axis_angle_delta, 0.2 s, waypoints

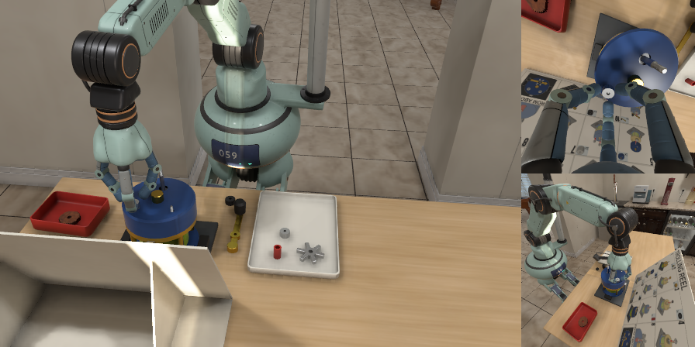R 597 -25 154, 0 -1 -100, 11 99 -1, 25, tips 0 -21 147, 18 10 146, -18 11 147. Base. Camera 1197 334 661, -80 -18 -57, -22 98 0

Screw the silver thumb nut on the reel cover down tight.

position: 0.0 0.0 0.0; rotation: 0.00 0.00 1.00 30.0; thumb: 0.0 0.1 -0.1; index: 0.0 0.0 0.0; middle: 0.0 0.0 0.0
